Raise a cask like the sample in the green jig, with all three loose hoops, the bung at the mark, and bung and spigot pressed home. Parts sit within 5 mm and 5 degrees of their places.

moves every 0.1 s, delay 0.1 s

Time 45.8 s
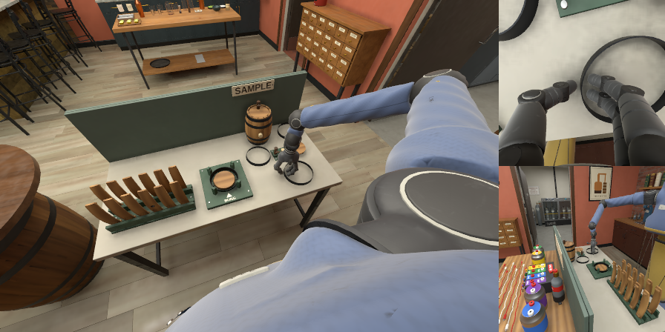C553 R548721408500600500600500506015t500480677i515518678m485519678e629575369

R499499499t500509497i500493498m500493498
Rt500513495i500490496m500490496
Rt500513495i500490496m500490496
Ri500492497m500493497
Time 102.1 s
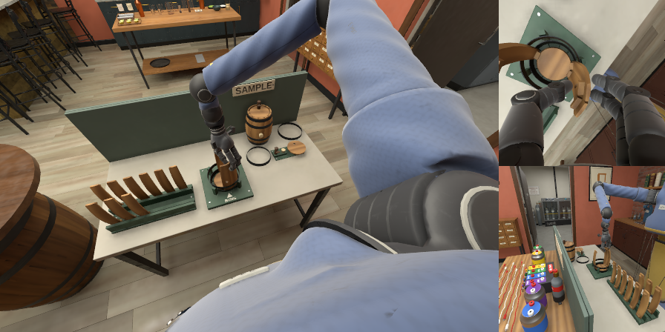C553 R472667383516598488574480436032t500472676i515527678m485526678e551526396

R469467491500503500500e477482496
R457478483501505500500e465491498
R451486479501507500500e459499499
R449490478500508500500e460502499
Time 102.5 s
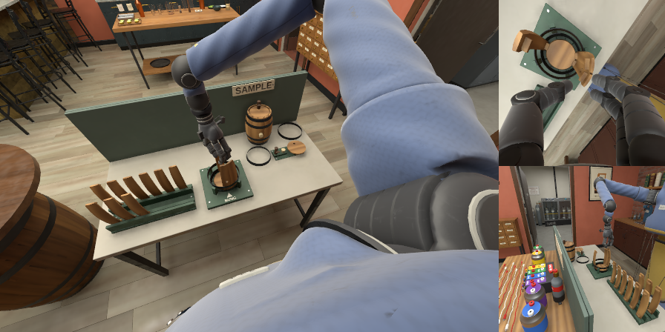C553 R457654379515598488571481432032t500472676i515527678m485526678e537520395

R451493479500508500500
R451494478500508501500
R450495479501508501500
R450498478501508501500e460508495
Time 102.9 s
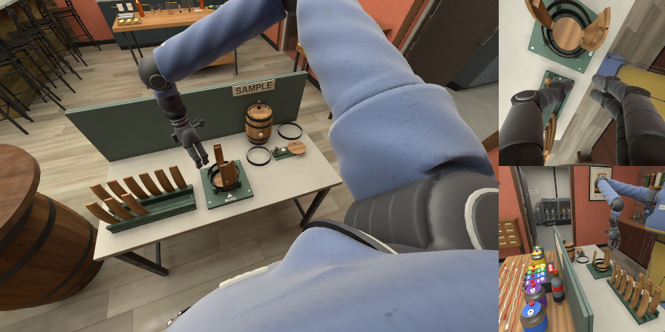C553 R437652370514598486562481424032t500472676i515527678m485526678e520522394

R451500478500508501500e459508493
R450500478500508501500
R450501478501508501500
R450503478501509501500
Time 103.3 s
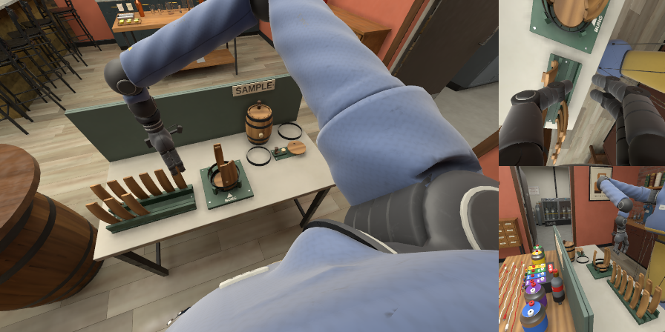C553 R416652361512598485553481417032t500472676i515527678m485526678e502526390

R450503479500509501500
R451504479500508501500e461513487
R451506478500508502500e460514485
R451507478501508501500e459515483
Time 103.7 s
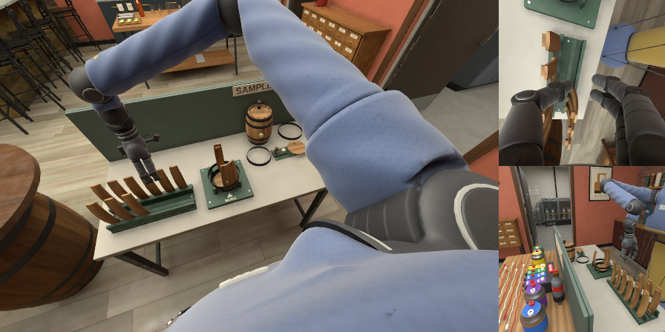C553 R395654353509598484542482411032t500472676i515527678m485526678e485531384

R452508479501507501500e460516482
R455509480500506501500e462516481
R464507484500504501500
R475505488500503501500
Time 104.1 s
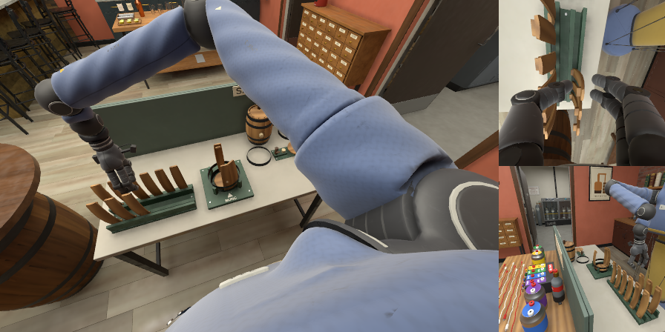C553 R375658345507598483533482408032t500472676i515527678m485526678e469536376

R487502494
hold
hold
R501499499
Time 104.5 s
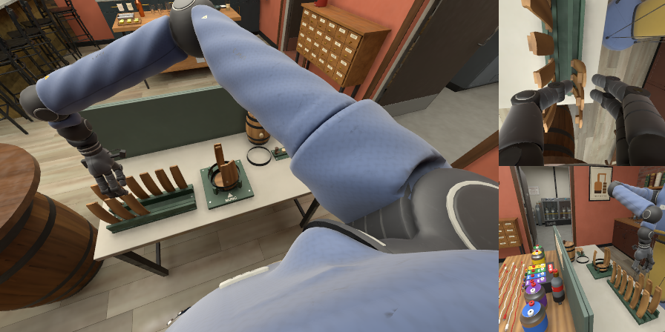C553 R370659343506598483532482407032t500472676i515527678m485526678e467538375

hold
hold
R500509496501500500500
R501519494
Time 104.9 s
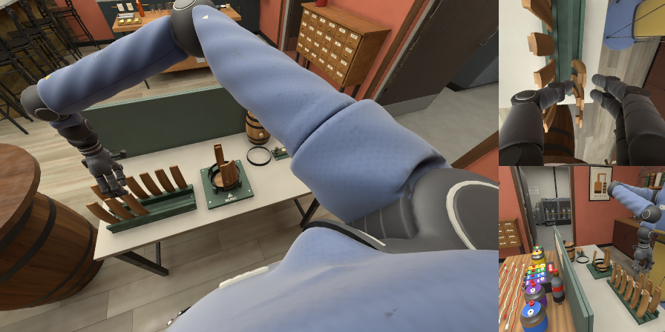C553 R370660343506598483532482407032t500472676i515527678m485526678e467539375

R502526493501500500500
R502527493
R502526492
R502524493t500503500i500496500m500497500
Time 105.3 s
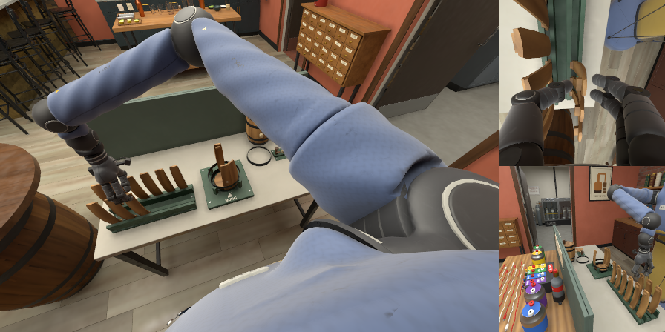C553 R371671341506599484532483407032t500472676i515527678m485526678e465546374

R502519492t500510500i500489500m500489500
R502514492e497509499
Rt500502500i500498500m500498500
R500501497t500509497i500492497m500493497
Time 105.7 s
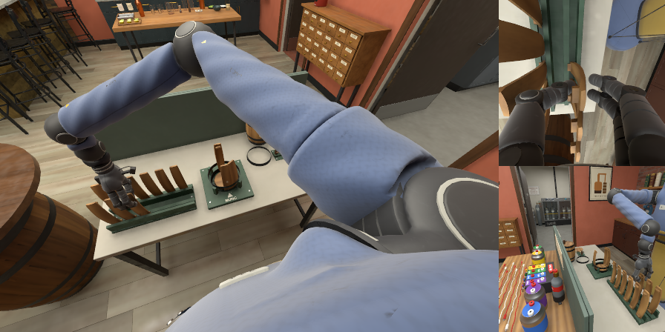C553 R372679338506599484532483407015t500481676i515518678m485518678e464550374

Rt500500501i500499500m500499500
Rt500507499i500494499m500494499
Rt500499502i500500502m500501502
Rt500503501i500497501m500497501
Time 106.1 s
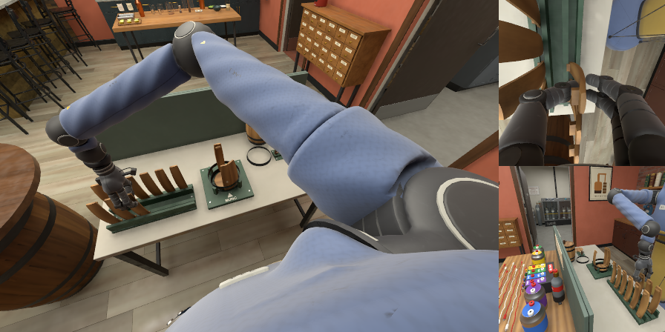C553 R372679338506599484532483407008t500484676i515515677m485515677e464550374

Rt500498501i500502501m500497501
Rm500495500
Rt500504499i500497499m500497499
Rt500514495i500489496m500492496
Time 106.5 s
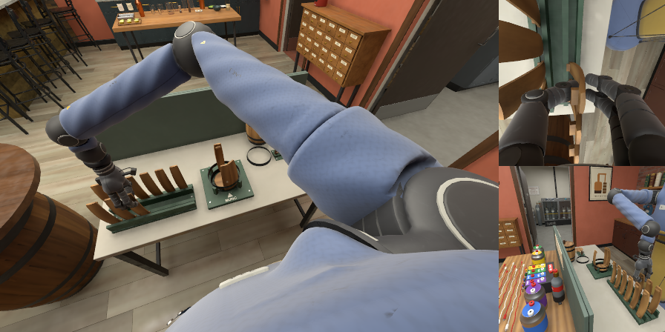C553 R372679338506599484532483407009t500483677i515516678m485512678e464550374

Rt500522490i500482493m500486493
Rt500523489i500482492m500483492
Rt500522489i500482492m500482492
hold
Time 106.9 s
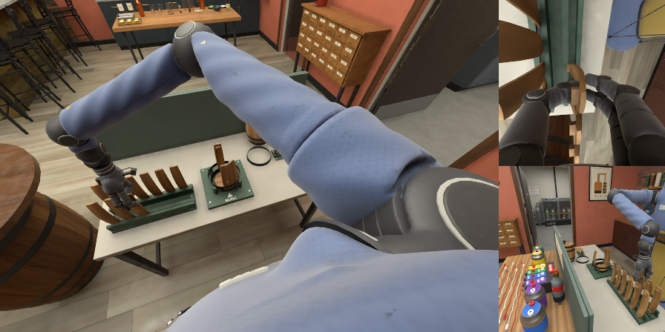C553 R372679338506599484532483407003t500487676i515513678m485512677e464550374

hold
R500488499
R500476499
R500462499
R503455501499500500500
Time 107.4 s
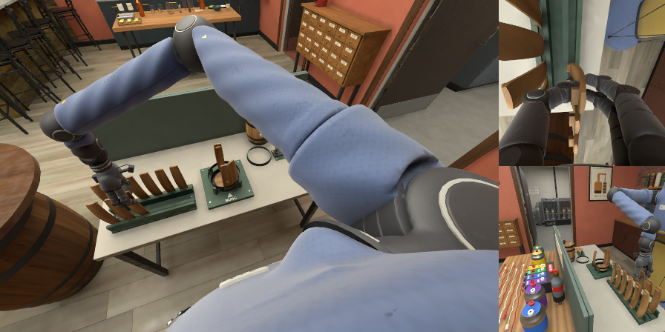C553 R372670338506599484532483407003t500487676i515513678m485512677e466545375

R515457507
R529466512499502499500e529478515
R540480516499511499500e544491524
R544489519499522500500e555503529
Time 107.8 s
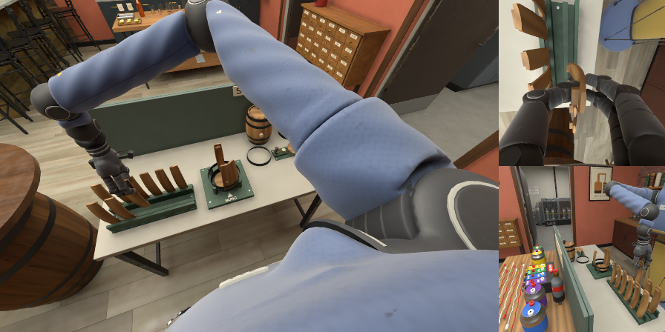C552 R383656343504598483526482405003t500487676i515513678m485512677e480536382

R544497519499531500500
R541499517499536499500
R540499516499539499500
R539499515499539499500e560517519
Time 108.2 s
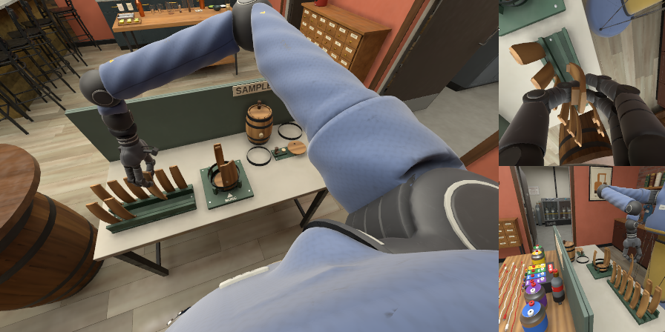C553 R400655351495598482477481405003t500487676i515513678m485512677e505542393

R540499516500539499500e559512515
R539498517500538500500e557511511
R536499520500538500500e555512509
R532499525499539499500e549510506
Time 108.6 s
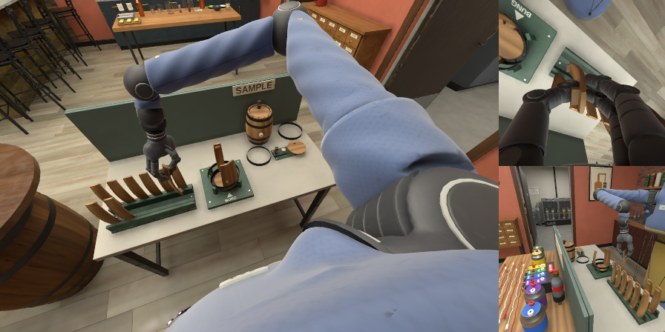C553 R416656360485598487429481432003t500487676i515513678m485512677e529547399

R526500531499539499500e544509504
R521499536500538499500e537507502
R519499539501539499500e531506501
R519498540501540499500e527506500
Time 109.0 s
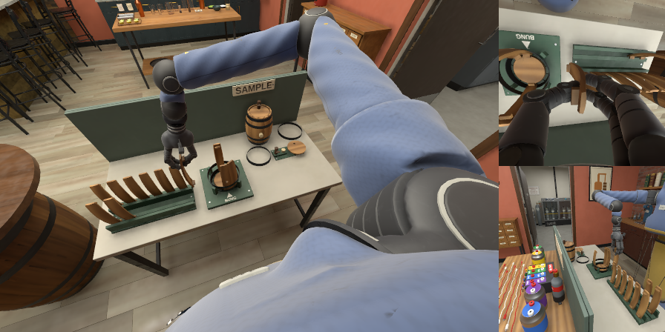C553 R426655375481598496403481483003t500487676i515513678m485512677e545549400

R518498539501539500500e526504500
R518499539500538500500e521505499
R518497539500537500500e518503499
R518499537501535499500e511494499
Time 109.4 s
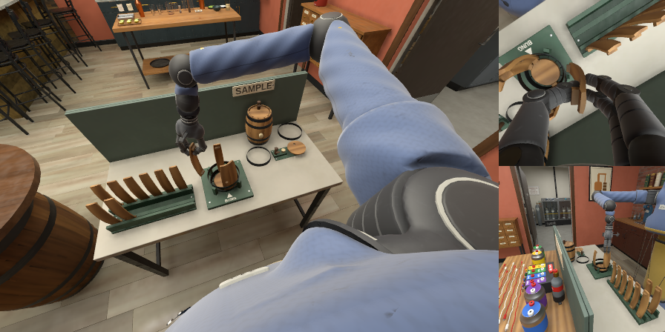C553 R434656393482598506409481538003t500487676i515513678m485512677e554551399

R514498530501529499500e506483499
R509498520501521500500e503488499
R504497509501511500500e503497500
R502499502e501502500
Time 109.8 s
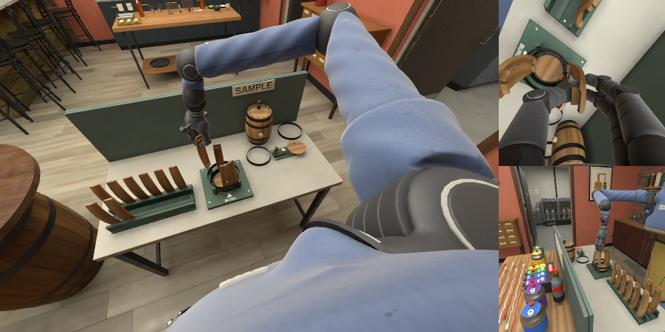C553 R439656403485598512426481564003t500487676i515513678m485512677e556547399

Re501502500
hold
R499497498501501500500
hold
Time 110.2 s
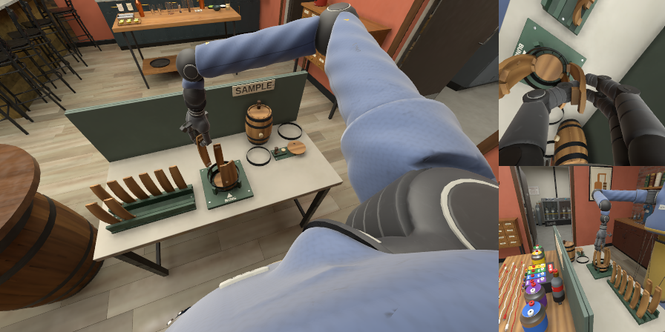C553 R439655403486598513426481565003t500487676i515513678m485512677e555546399

R499499498500500500500
hold
hold
hold
R508500501500499501500
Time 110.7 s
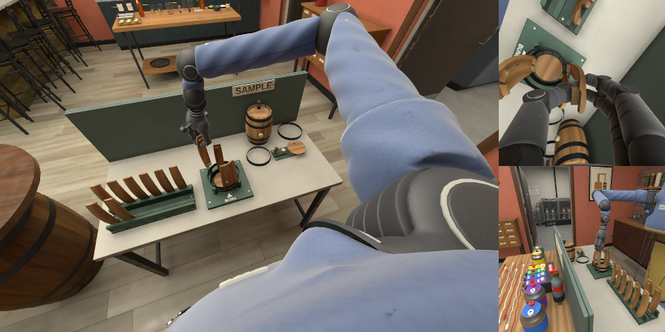C553 R439656403485598513426481565003t500487676i515513678m485512677e555546399

R516503503500497501500
R519511503500497501500
R515519502500497501500e517511498
R508524501
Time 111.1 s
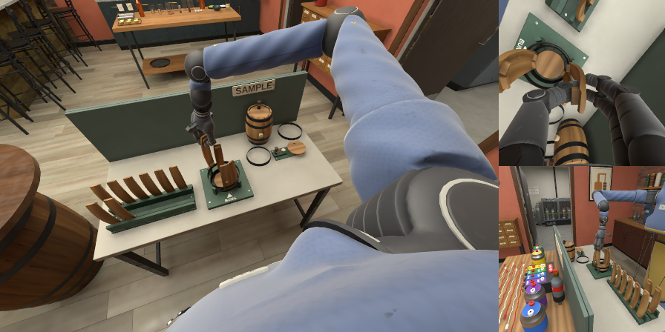C553 R445659405484598512425480562003t500487676i515513678m485512677e563549398

R503525499
R500522498
R501520497
R501514498
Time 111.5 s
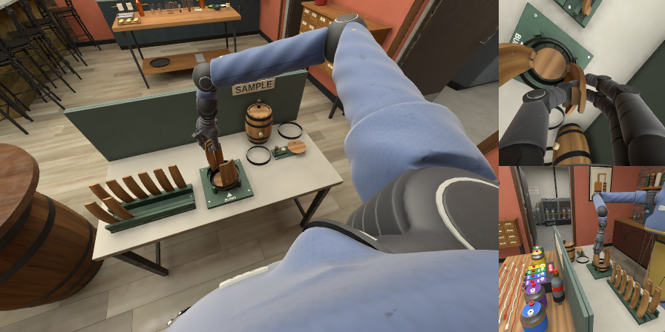C553 R447669405484598512424480562003t500487676i515513678m485512677e564554398

R501513498
R501512499
R500511499e499505500
R500506499i500481492m500483493
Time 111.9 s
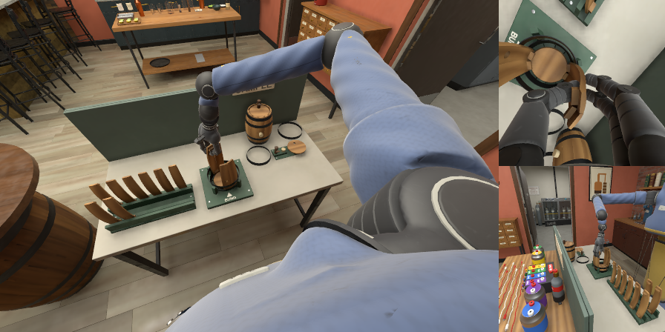C553 R447675405483598512424480562003t500487676i515513678m485512677e563557398

R499501498
hold
hold
Rt500516493i500486494m500487495
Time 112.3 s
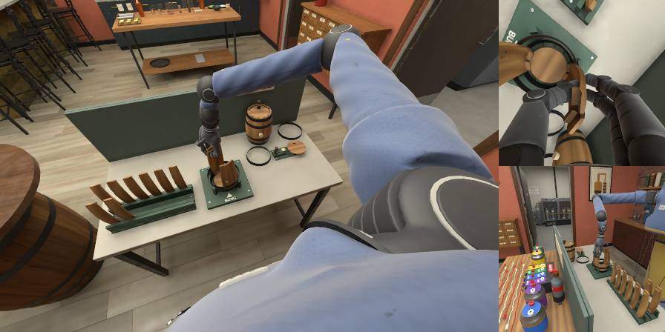C553 R447677405483598512424479562003t500487676i515513678m485512677e563558399

Rt500506498i500495498m500496498
Rt500499500i500501500m500501500
Rt500498500i500502500m500502500
Rt500497500i500503500m500503500
Rt500497500
Rm500502500
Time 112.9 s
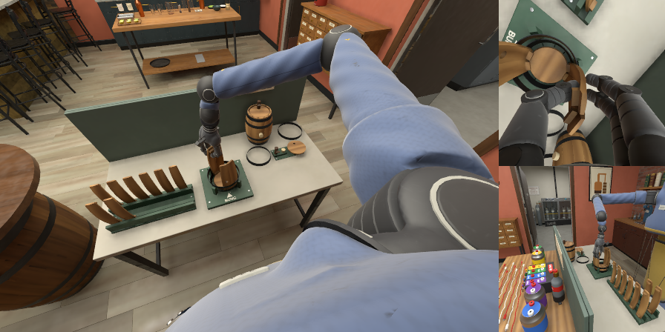C553 R447677405483598512424480562010t500483676i515516678m485515678e563558398

Ri500501500m500502500
R500498498t500496500i500504500m500505500
R501496497t500490500i500510500m500511500
R503492496
R504488495
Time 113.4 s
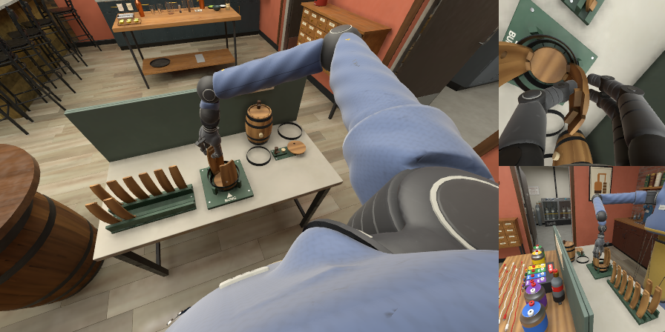C553 R447676405483598512424480562023t500476676i515522678m485522678e564557398

R504485495
R505477495
R505468494
R497461489500496499500e501479500
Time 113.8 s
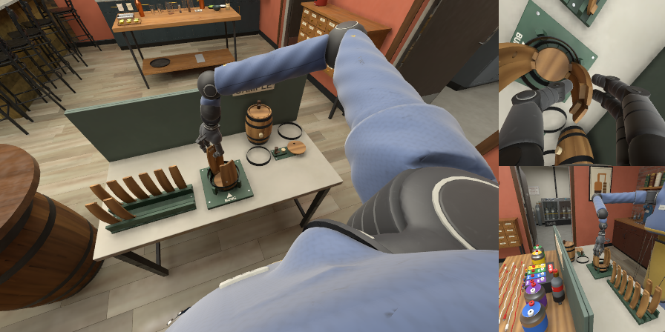C553 R450669403483598512424479562032t500472676i515526678m485527678e567553398

R487460483500490498500e487476501
R471468477501481496500e467477503
R461481471501474494500
R453485469501468494500
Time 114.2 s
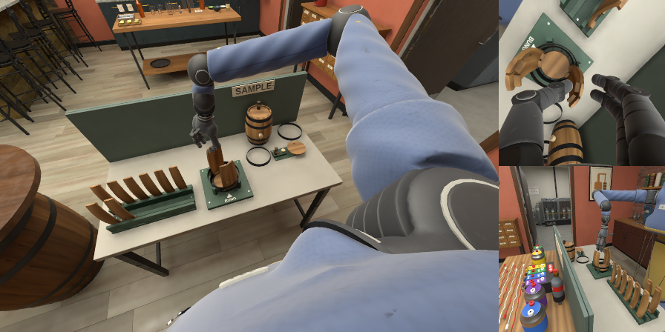C553 R441655396484598510413482545032t500472676i515526678m485527678e555543399

R453492469500464494500
R453495468500462494500e438481497
R453496467500461495500e435469492
R452496467500461496500e436473489
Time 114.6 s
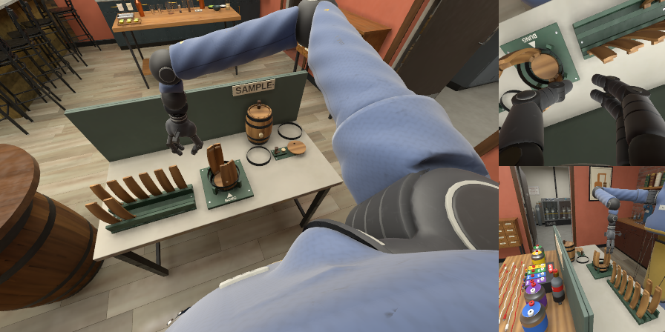C553 R422652383490599504401490494032t500472676i515526678m485527678e529535397

R452497468499461497500e441487488
R453498469498461498500e445494487
R454500469498461498500e445496485
R454501468497461499500e442496481
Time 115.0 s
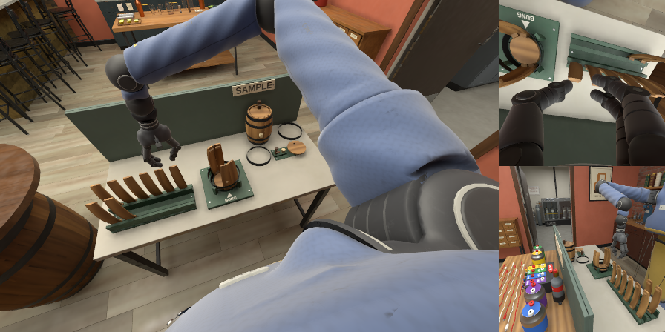C553 R403652370495600497420494440032t500472676i515527678m485527678e504529391

R453501468497462499500
R453502468497462500500
R454503468496461501500
R454505468496461502500
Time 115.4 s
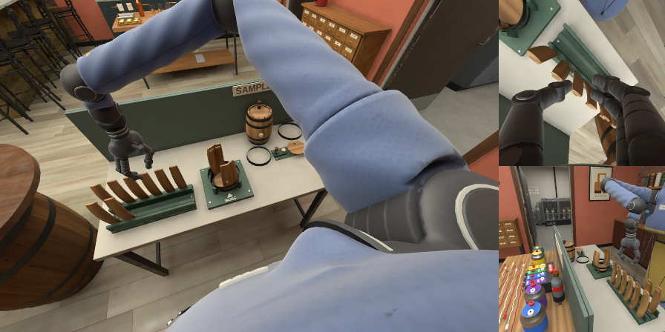C553 R383653356500600491464491407032t500472676i515527678m485527678e481528381

R453506469495463502500
R454509469496467502500
R457511471496472502500
R466509476497480502500
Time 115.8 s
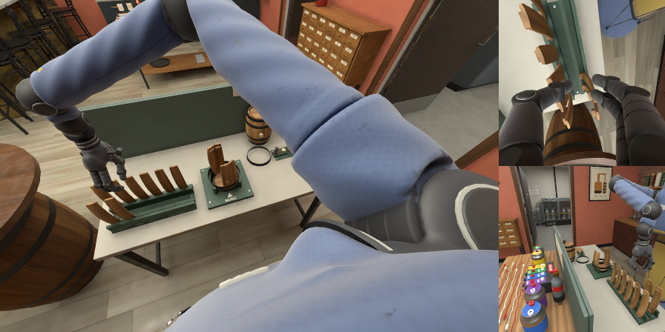C553 R364657344505599485515484402032t500472676i515527678m485527678e459530367

R476506483498487502500
R488502491500493502500
R497500497
hold
